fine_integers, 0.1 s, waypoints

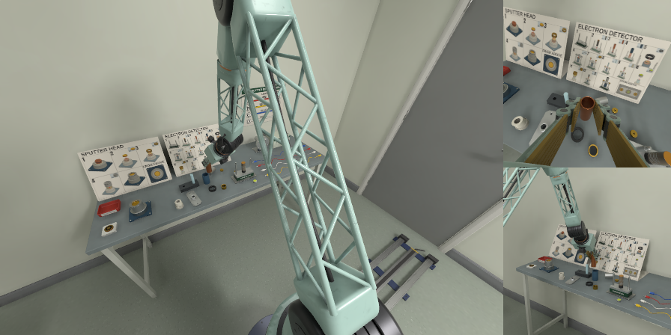R 890 -5 196, 69 18 -70, 25 -97 -1, 33. Base. Camera 56 168 776, 69 -39 -61, -49 -87 0
89036,-511,19590,-27883,-3483,-11590,3269,0,0,0

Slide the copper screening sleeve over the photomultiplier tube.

88516,-5949,20890,-28077,-3234,-11624,39,14,-50,-5
